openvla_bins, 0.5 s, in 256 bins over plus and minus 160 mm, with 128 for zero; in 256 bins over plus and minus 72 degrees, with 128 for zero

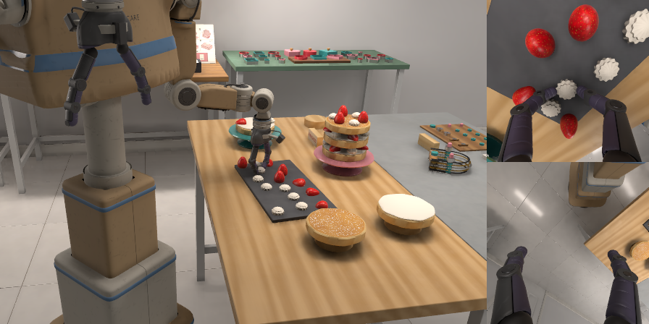R -211 -90 748, -3 92 40, 60 -30 74, 126, tips 0 -74 146, 0 74 147. L 55 20 1574, -3 92 40, -56 31 -76, 30, tips 0 22 146, 0 -25 146. Base. Camera 1522, 3 -92 -40

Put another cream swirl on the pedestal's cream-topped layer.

128 128 128 128 128 128 255 128 128 128 128 128 128 129 112 123 128 127 127 30 128 128 128 128 128 128 128 128 128
